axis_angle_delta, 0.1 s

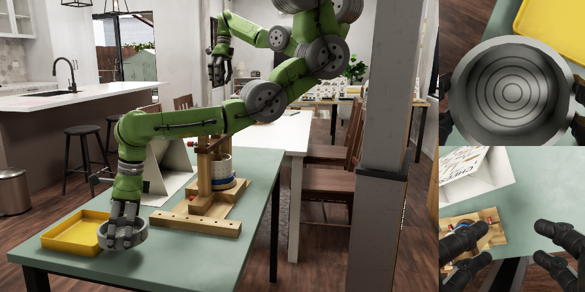R 580 -248 386, 1 26 -97, -3 -97 -26, 45, tips 18 -30 147, 18 30 147, -18 30 147, -18 -30 146. L 402 487 73, 12 14 -98, 63 -78 -4, 108, tips 19 62 148, 18 -62 147, -18 -60 147, -18 62 147. Base. Camera -184 966 479, 52 -82 -26, -85 -53 -2

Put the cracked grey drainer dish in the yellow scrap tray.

right position: 0.1 0.0 0.0; rotation: 0.03 1.00 -0.04 0.1; gripper: 4.5; thumb: 0.0 -0.1 0.0; index: 0.0 0.0 0.0; middle: 0.0 0.0 0.0; ring: 0.0 0.0 0.0
left position: 2.5 0.7 4.1; rotation: 0.12 0.75 0.65 6.0; gripper: 9.3; thumb: -0.1 -2.9 0.1; index: 0.0 4.6 -0.2; middle: 0.0 4.3 -0.2; ring: 0.0 -4.7 -0.2
base: 0.0 0.0 0.0
